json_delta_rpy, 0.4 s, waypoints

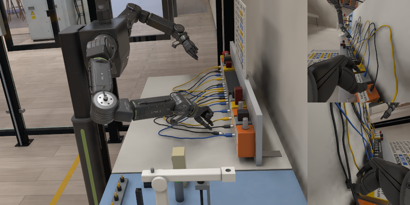R 507 -270 40, 64 -9 -77, 18 98 3, 12, tips 13 22 104, 12 57 105, 6 37 62, -8 34 55, -18 33 50. L 454 420 144, 64 -2 -77, 0 100 -3, 19, tips 13 -18 105, 13 -62 106, 5 -36 62, -8 -34 56, -18 -32 50. Base. Camera 486 -1642 721, -14 92 -38, 99 11 -10

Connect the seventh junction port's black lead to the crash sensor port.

{"right": {"position": {"x": 1.0, "y": 0.4, "z": -16.6}, "thumb": {"thumb_x": -0.1, "thumb_y": 0.0, "thumb_z": 0.0}, "index": {"index_x": -0.2, "index_y": -0.3, "index_z": 0.0}, "middle": {"middle_x": -0.1, "middle_y": 0.0, "middle_z": -0.7}, "ring": {"ring_x": -0.1, "ring_y": 0.1, "ring_z": -0.1}, "little": {"little_x": 0.5, "little_y": 0.0, "little_z": -0.7}}, "left": {"position": {"x": 0.1, "y": -0.1, "z": 0.0}, "grip": 0.23, "thumb": {"thumb_x": 0.0, "thumb_y": -0.3, "thumb_z": 0.0}, "index": {"index_x": -0.3, "index_y": 0.2, "index_z": 0.0}, "middle": {"middle_x": -0.3, "middle_y": -0.4, "middle_z": -0.4}, "ring": {"ring_x": 0.0, "ring_y": 0.0, "ring_z": 0.1}, "little": {"little_x": 0.3, "little_y": 0.0, "little_z": -0.2}}, "base": {"forward": 0.2, "left": 0.0, "turn_left": 0.0}}
